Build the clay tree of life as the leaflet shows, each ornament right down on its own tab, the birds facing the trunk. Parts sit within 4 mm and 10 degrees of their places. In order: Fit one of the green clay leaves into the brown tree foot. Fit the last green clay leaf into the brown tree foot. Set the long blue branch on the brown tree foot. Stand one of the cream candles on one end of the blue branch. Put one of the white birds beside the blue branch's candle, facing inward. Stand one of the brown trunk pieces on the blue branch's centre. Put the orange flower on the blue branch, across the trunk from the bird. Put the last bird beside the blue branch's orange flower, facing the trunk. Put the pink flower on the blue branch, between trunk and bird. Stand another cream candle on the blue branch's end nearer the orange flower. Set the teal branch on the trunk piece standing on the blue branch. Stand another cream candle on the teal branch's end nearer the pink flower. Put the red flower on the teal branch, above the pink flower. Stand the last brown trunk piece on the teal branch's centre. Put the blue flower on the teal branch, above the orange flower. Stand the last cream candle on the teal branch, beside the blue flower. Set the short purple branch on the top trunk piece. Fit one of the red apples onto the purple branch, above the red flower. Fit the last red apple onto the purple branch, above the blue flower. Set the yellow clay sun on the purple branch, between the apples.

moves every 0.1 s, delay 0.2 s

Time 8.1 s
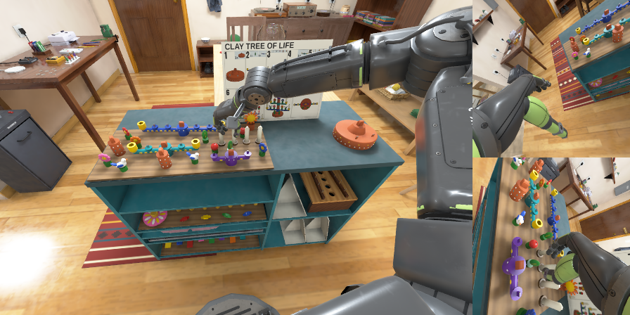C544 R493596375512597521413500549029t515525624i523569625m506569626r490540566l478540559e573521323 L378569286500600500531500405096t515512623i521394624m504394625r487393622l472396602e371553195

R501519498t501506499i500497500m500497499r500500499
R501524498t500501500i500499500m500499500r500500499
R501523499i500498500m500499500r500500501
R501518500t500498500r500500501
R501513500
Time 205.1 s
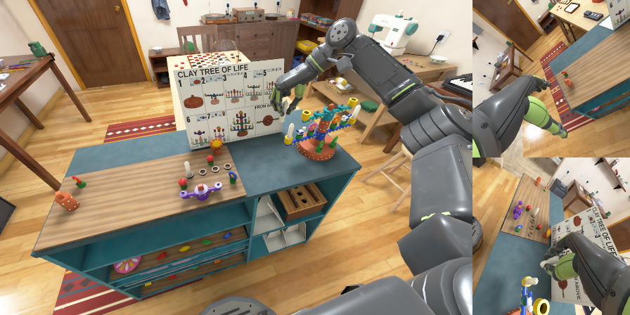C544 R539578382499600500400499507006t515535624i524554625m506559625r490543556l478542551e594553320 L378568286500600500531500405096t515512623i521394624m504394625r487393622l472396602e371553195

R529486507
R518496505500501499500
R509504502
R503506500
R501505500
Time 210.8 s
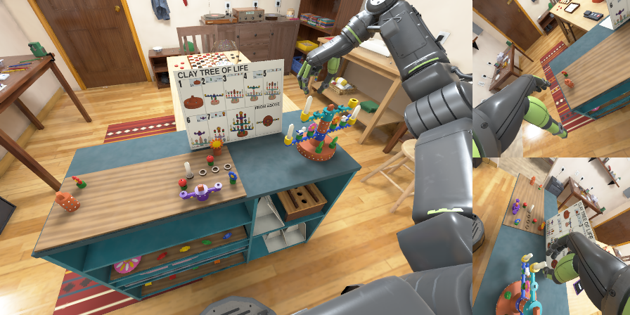C544 R557561388500600499401500511024t515527624i524566625m506566625r490540566l479539559e588541323 L378569286500600500531500405096t515512623i521394624m504394625r487393622l472396602e371553195

hold
R500499499
hold
B501503500
B503510500
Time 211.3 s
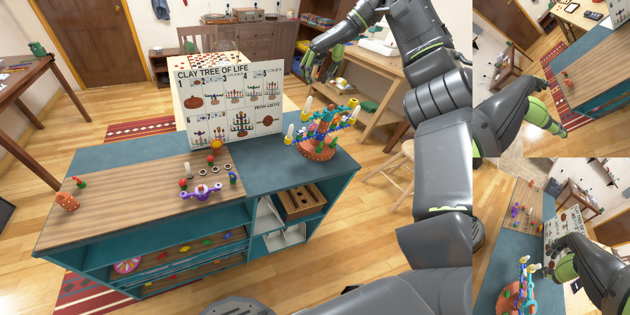C544 R557557388500600499401501511024t515527624i524566625m506566625r490540566l479539559e586540323 L378569286500600500531500405096t515512623i521394624m504394625r487393622l472396602e371553195

B507521500
B510532500
B513542499
B516551499
B518556500
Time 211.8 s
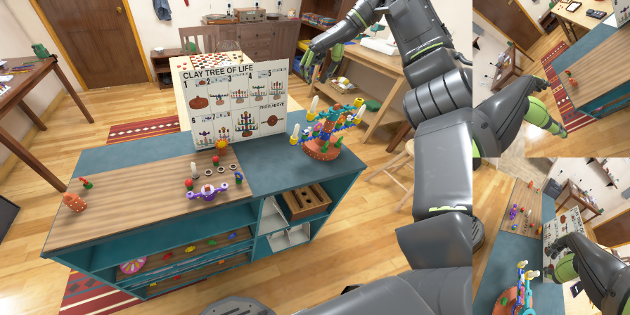C544 R556557388500600499401500511024t515527624i524566625m506566625r490540566l479539559e585540323 L377568285499600500531500405096t515512623i521394624m504394625r487393622l472396602e369553195

B518560500
B519561499
B519561499
B519559500
R501499499 B517554500
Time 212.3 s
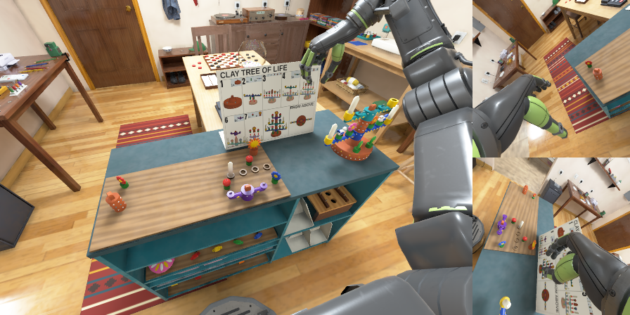C544 R557557388500600499401501511024t515527624i524566625m506566625r490540566l479539559e587540323 L378569286500600500531500405096t515512623i521394624m504394625r487393622l472396602e371553195

B515547499
B512539499
B509530500
B506519500
hold
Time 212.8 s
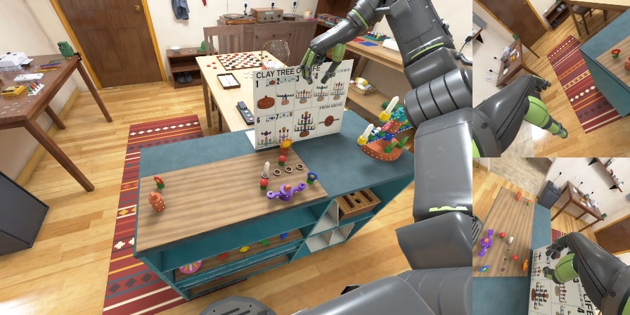C544 R557557388501600499401501511024t515527624i524566625m506566625r490540566l479539559e587540323 L379569286500600500531500405096t515512623i521394624m504394625r487393622l472396602e371553195

hold
hold
hold
hold
hold
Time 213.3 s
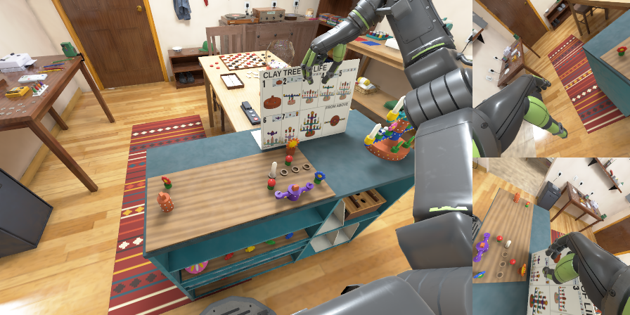C544 R557557388500600499401500511024t515527624i524566625m506566625r490540566l479539559e586540323 L379568286500600500531500405096t515512623i521394624m504394625r487393622l472396602e371553195

hold
hold
hold
R485507493500498500500t500493500i500508500m500508500
R466515488500496500500
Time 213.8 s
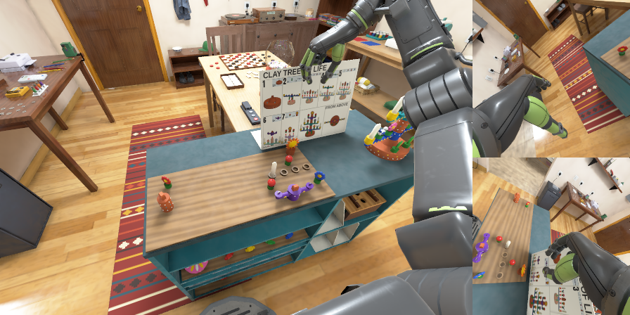C544 R557557388501600499401501511024t515527624i524566625m506566625r490540566l479539559e587540323 L378569286500600500531500405096t515512623i521394624m504394625r487393622l472396602e371553195

R453522484500495500500i500506500m500506500
R447524481500494500500
R445525480500494500500e499516501
R445525480500494501500
R445526480500494501500
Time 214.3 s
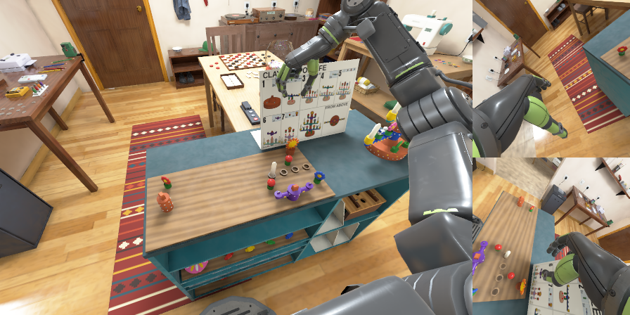C544 R538566381501600499400501503039t514520624i524574625m507574625r490540566l479539559e588548323 L378569286500600500531500405096t515512623i521394624m504394625r487393622l472396602e371553195

R445526480500493501500
R445525480500493501500
R445525480501494501500
R446525480501494500500e474510509
R446526480500494500500e470508509
